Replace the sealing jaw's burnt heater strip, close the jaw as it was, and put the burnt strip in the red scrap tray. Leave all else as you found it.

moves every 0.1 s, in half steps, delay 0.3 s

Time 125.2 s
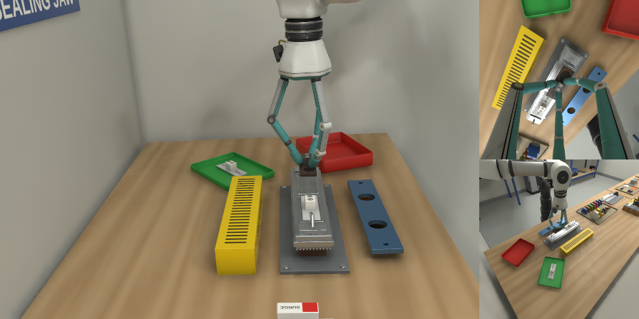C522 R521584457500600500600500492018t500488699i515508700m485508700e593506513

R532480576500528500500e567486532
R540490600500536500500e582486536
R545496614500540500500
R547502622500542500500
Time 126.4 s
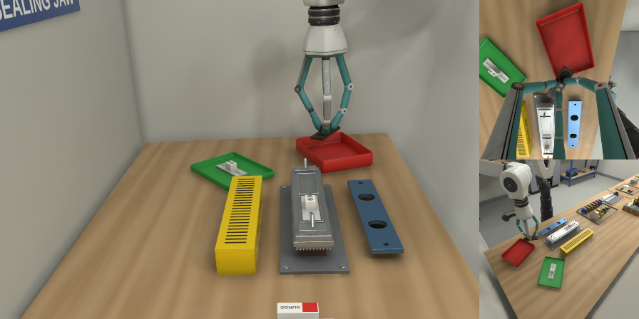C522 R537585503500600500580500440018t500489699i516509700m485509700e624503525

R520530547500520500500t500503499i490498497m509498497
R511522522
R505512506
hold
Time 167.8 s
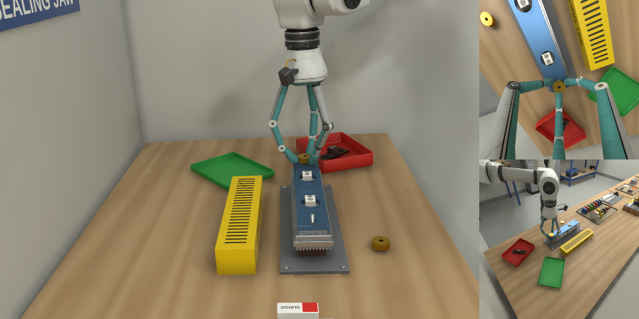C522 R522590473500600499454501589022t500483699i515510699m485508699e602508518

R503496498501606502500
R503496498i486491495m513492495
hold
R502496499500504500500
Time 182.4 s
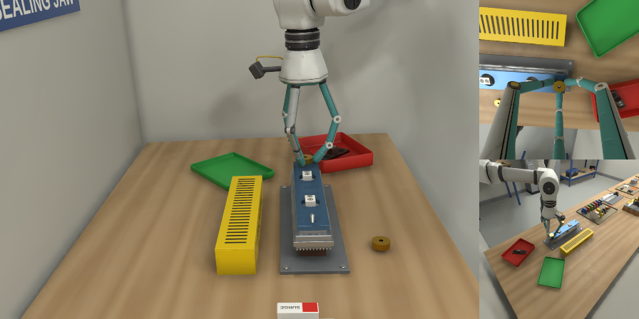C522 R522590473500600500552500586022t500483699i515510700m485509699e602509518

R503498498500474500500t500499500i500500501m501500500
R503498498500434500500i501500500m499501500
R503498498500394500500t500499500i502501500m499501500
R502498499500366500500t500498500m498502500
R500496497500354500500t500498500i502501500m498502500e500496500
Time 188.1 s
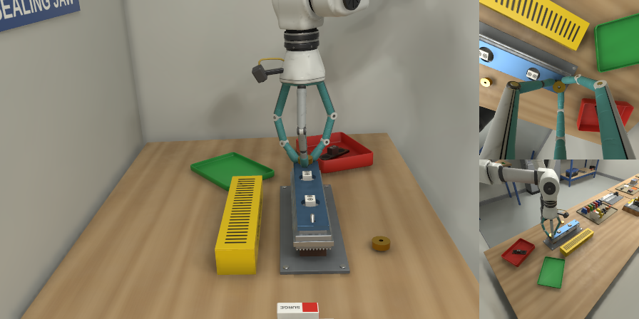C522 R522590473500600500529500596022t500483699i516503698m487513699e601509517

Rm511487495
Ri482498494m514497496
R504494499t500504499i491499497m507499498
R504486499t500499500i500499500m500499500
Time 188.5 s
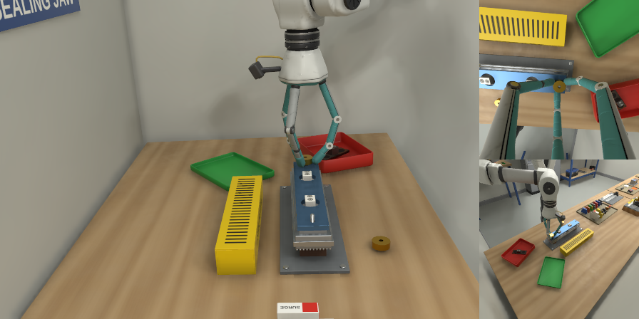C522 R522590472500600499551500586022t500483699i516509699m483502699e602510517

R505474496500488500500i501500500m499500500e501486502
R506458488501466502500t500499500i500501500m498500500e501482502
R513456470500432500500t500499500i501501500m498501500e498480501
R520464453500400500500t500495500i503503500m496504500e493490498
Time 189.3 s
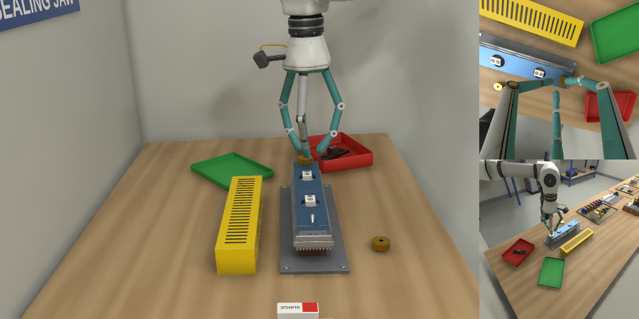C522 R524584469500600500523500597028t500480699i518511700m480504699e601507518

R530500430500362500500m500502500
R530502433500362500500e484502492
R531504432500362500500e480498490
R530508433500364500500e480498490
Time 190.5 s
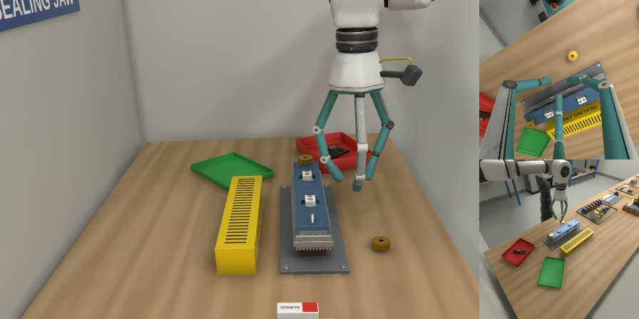C522 R538587437500600500416500446037t500475699i521513700m478513700e590509511

R523540450500374500500
R518540461500394500500
R511534474500426500500
R508522487500458500500
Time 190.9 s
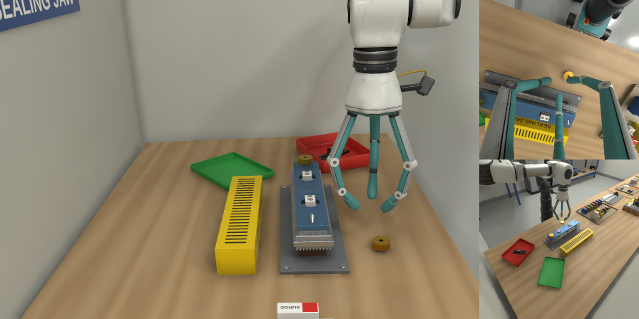C522 R542593427500600500479500402037t500475699i521513700m478513700e584510507

R504512495
hold
hold
hold
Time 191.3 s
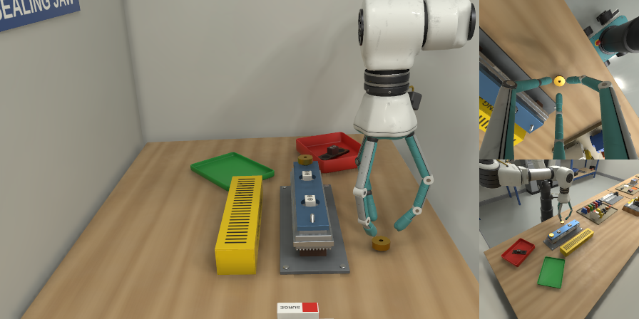C522 R544599422500600500529500404037t500475699i521513700m478513700e581513504

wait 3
R500498497
hold
hold
R502512496
R503524498
R503532498
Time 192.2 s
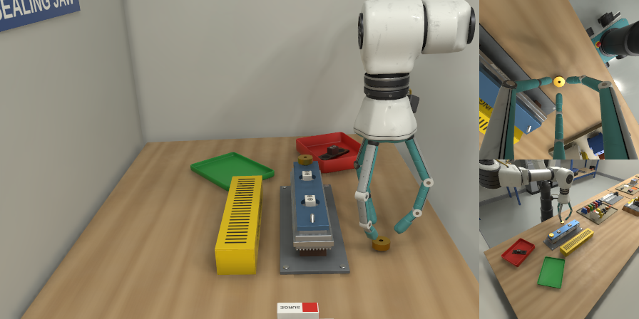C522 R544600422500600500531500405037t500475699i521513700m478513700e581514504

R503532498
R503526498
R503518498
R502508499
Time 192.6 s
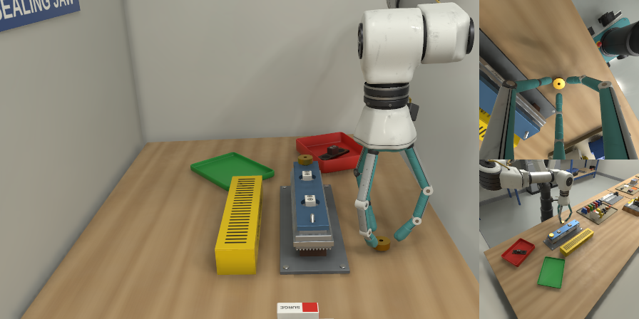C522 R544604422500600500531500405037t500475699i521513700m478513700e581515504

hold
R502500499
Rt500502500i497498500m503499500
Rt500505500i496497500m505497500
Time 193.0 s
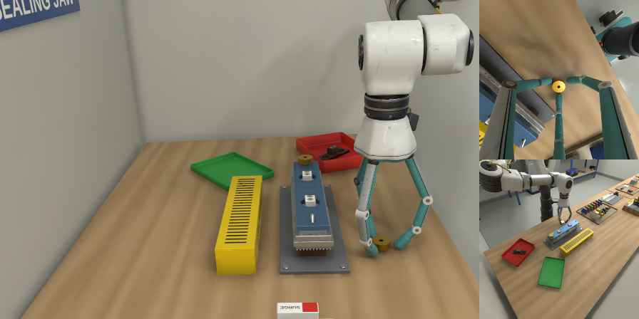C522 R544607422500600500531500405037t500475699i521513700m478513700e581517504

Ri496497500
Rt500505500i495497500m504497500
Rt500505500i495497500m505497500
Rt500501500i495497500
Rt500503499i495497498m505497498
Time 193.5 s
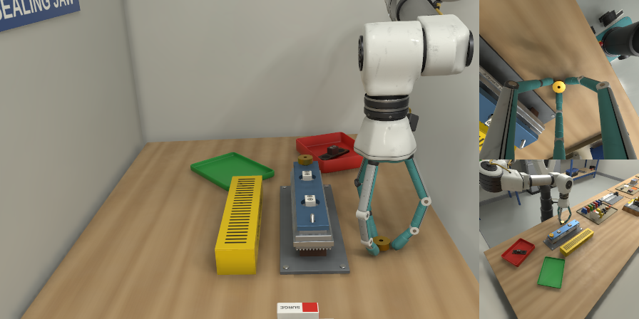C522 R544607422500600500531500405028t500480699i518510700m482510700e581518504

Rt500507497i490494496m510495496
Rt500512496i486492494m515492494
hold
R502496496t500510497m514492495
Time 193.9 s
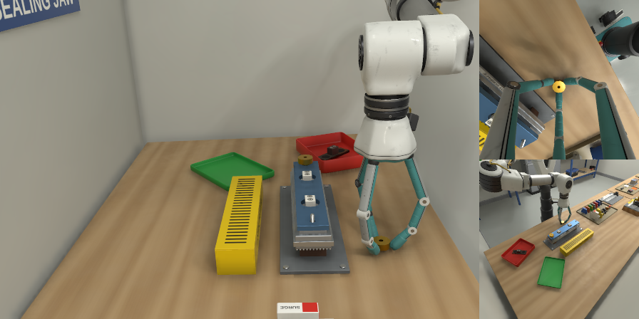C522 R544607422500600500531500405024t500481700i515509700m484509700e581518504

R502490496
R500482497
R500478497
R502478499
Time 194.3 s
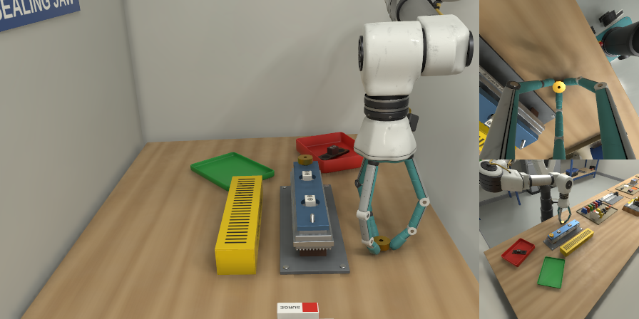C522 R544607422500600500531500405022t500482699i515509699m484509699e581518504

R502482499
hold
hold
R502496496
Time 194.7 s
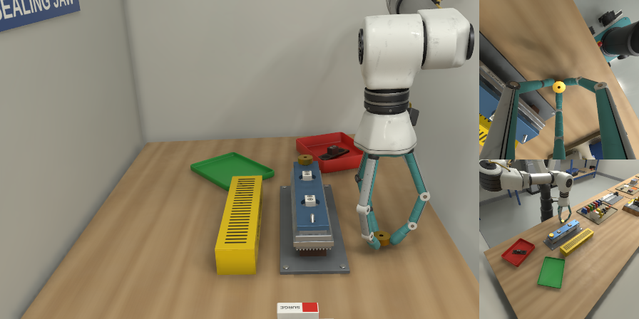C522 R544605422500600500531500405022t500482699i515509699m484509699e581516504

hold
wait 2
R493482498500476500500
R485466496500450500500
R475450494500416500500e489458498
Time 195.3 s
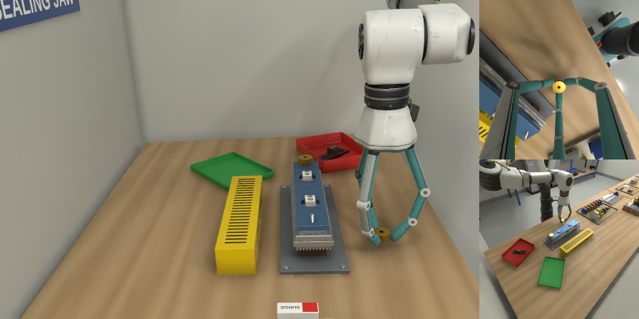C522 R544603422500600500531500405022t500482699i515509699m484509699e581516504

R471442492500396500500e485448496
R466438491500384500500
R463438490500380500500
R460440490500378500500
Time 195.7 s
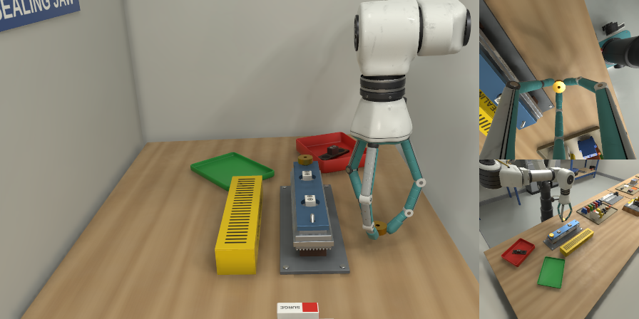C522 R542599422500600500552500415022t500482699i515509699m484509699e579513503

R454444489500378500500
R447454490500378500500e481464484
R440462487500376500500
R436472485500376500500
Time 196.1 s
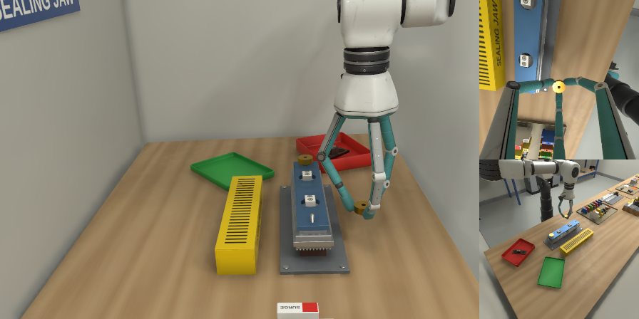C522 R536589420500600500594500466022t500482699i515509699m484509699e576505501

R436482485500378503500
R443498488500390503500
R453512490500408503500
R471518494500440500500
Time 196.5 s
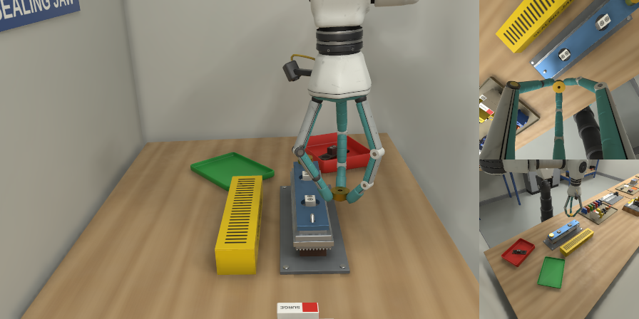C522 R526583419501600500594499535022t500482699i515509699m484509699e571499497

R486516495
R498510497
R503506498
R503504498
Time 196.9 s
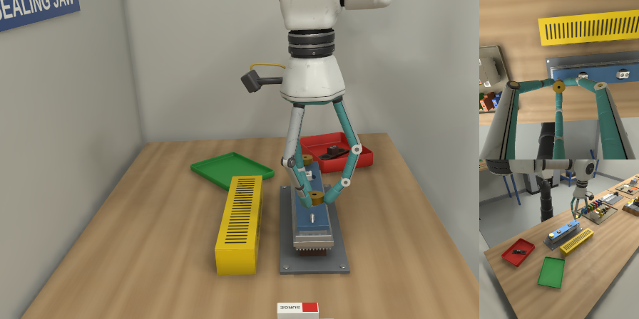C522 R517584417500600500561500579022t500482699i515509699m484509699e567500493

hold
hold
hold
R502504499
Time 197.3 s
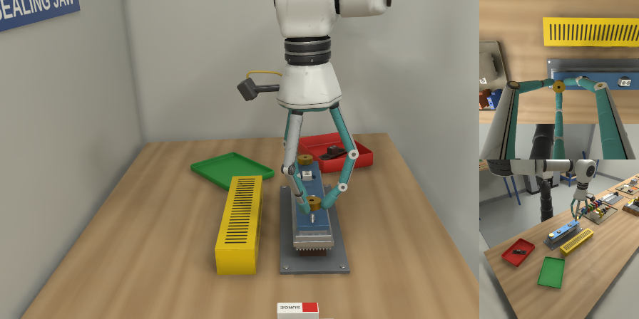C522 R517586417500600500557500582022t500482699i515509699m484509699e567501493

R502510499
R502514499e501500502
R500512497i487491495e500502500
R500510497
R502508496501508502500
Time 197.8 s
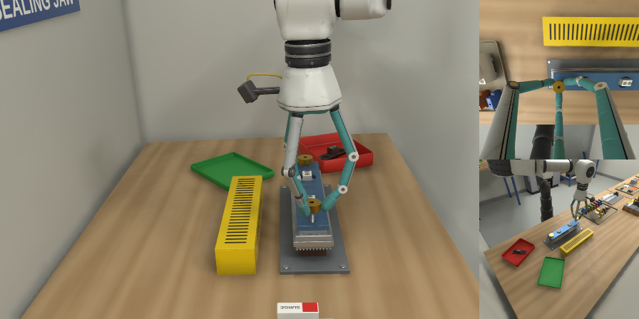C522 R517587417500600500557500582022t500482699i515509699m484509699e567502493

R502506499501548502500
R503502498500596500500
R502500499500634500500e504506505
R502498499500650500500
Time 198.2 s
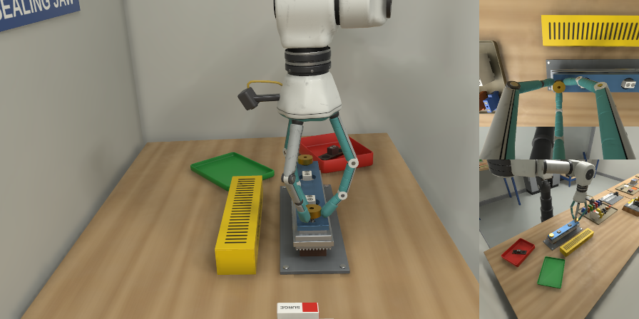C522 R517589417500600500558500581022t500482699i515508699m484509699e567502492

R502498499500654500500
R502498499500654500500
R502498499500654500500
R502498499500654500500e504510502
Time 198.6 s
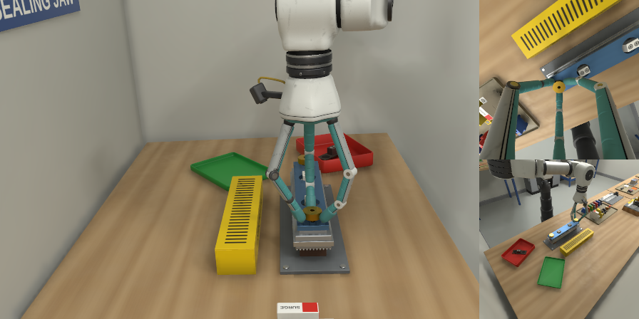C522 R517590417500600500595500531022t500482699i515508699m485510699e567504493

R503498498500656500500t500509497i486493494m513490494
R502498496500656500500
R502498496500656500500e503512500
R502498499500654500500
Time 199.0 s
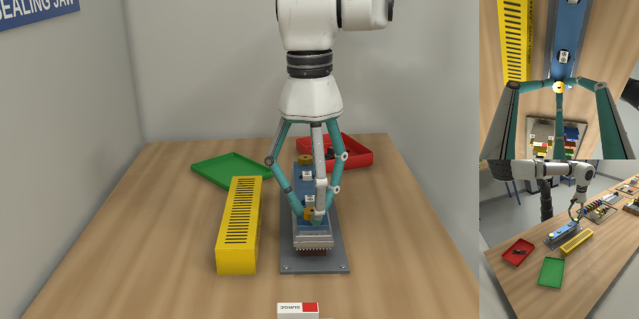C522 R517590417500600500590500456022t500482699i515508699m485510699e568506493

R500496497500654500500
R500498497500654500500e501508502
R500498497500656500500
R502498496500656500500
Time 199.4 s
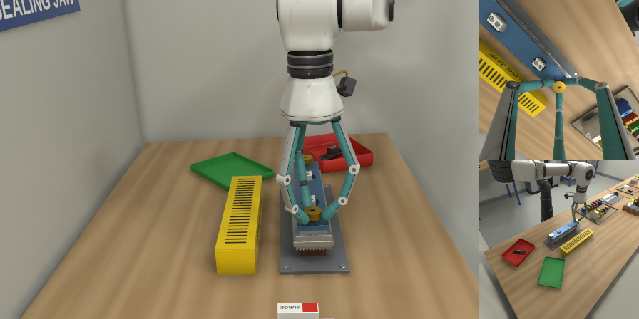C522 R517590417500600500511500401022t500482699i515508699m485509699e568508493

R502496496500654500500
R500496497500654500500e503514500
R500498497500654500500
R500498497500656500500
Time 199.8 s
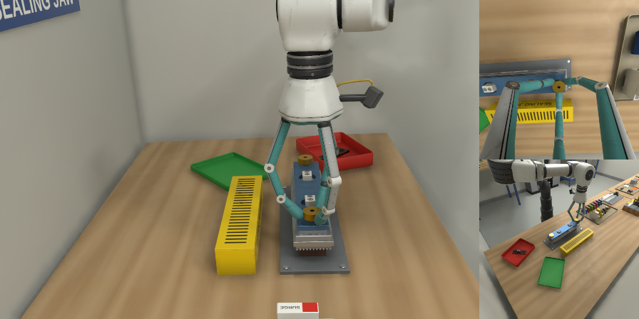C522 R517590417500600500430500429022t500482699i515508699m485509699e568509493

R500498497500656500500e504512502
R500496497500654500500
R500496497500654500500
R500498497500654500500
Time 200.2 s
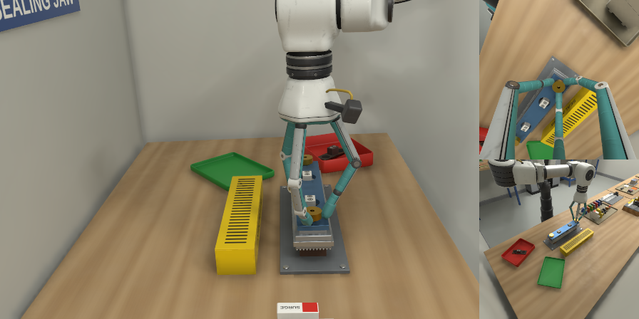C522 R517590417500600500400500510022t500482699i515508699m485508699e568512492

R500498497501656502500e505512504
R502498499501648502500
R500496497501606502500
hold
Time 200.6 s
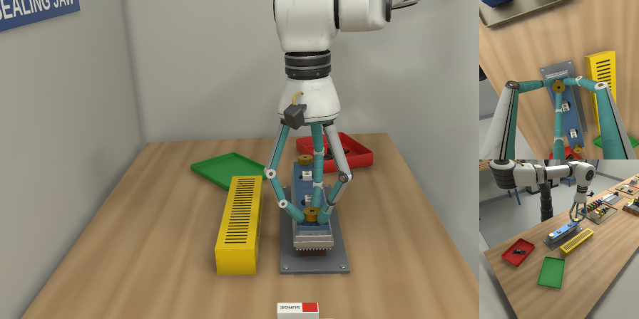C522 R517590417501600500445500583022t500482699i514508699m484508699e568515492

R500496497500520500500
hold
hold
hold
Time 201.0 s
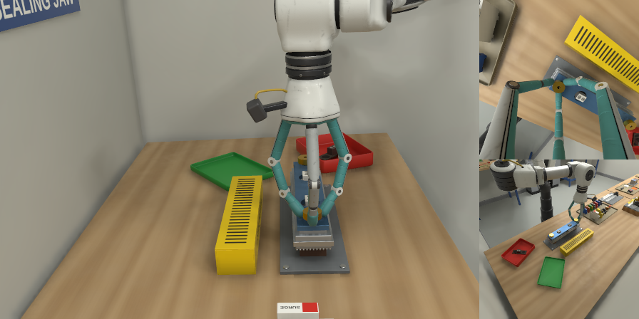C522 R517590417500600500509500600022t500482699i514508698m484508699e569516492

R500498497500490500500t500505499i494496498m507496498
R500498497500474500500t500501500i500500501m500500501
R502498496500434500500t500499500i501500500m499500500
R503498498500394500500t500498500i502500500m499501500
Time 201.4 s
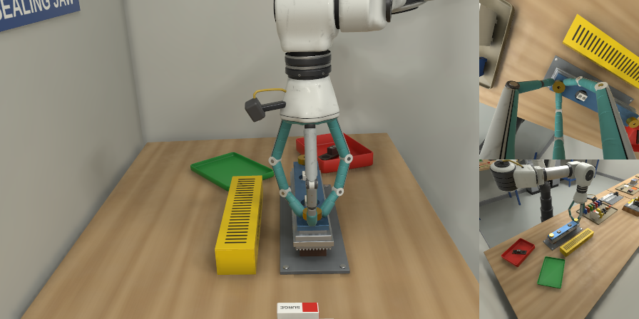C522 R517590417500600500511500599022t500482698i514508699m484508699e569516492

R503498498500364500500t500497500i502501499m499501499e502484506
R503498498500352500500i502501500m499502500
R503496498500348500500i503502500
R503498498500348500500t500499500e501484504
